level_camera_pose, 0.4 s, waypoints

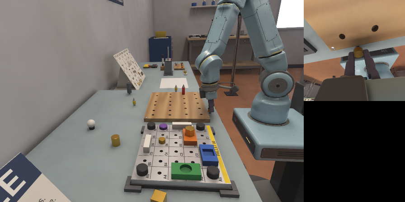R 237 338 704, 14 99 -1, 12 -1 99, 20. Base. Camera 359, -2 38 92, 100 5 0
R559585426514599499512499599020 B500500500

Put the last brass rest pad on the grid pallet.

R554569414514599499512499599011
